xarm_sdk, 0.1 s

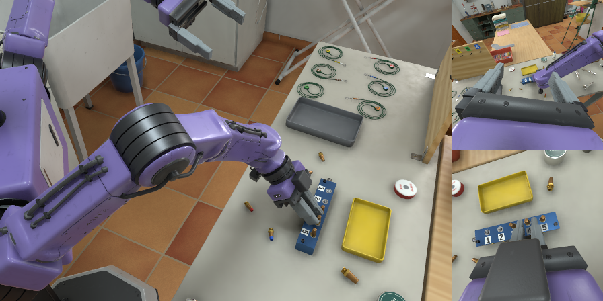R 635 -176 54, 49 -50 -72, -72 -70 0, 17. L 493 61 392, 61 -73 -32, -79 -52 -32, 94. Camera 291 -603 786, 21 66 -72, 96 -29 1
right.set_servo_cartesian([634.9, -176.2, 53.7, -179.9, -44.2, -45.9])
right.set_gripper_position(153)
left.set_servo_cartesian([493.4, 60.9, 392.5, -135.2, -63.2, -98.0])
left.set_gripper_position(850)

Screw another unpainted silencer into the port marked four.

right.set_servo_cartesian([634.4, -175.9, 53.5, -180.1, -44.5, -45.7])
right.set_gripper_position(210)
left.set_servo_cartesian([493.2, 61.2, 392.3, -135.2, -63.2, -97.9])
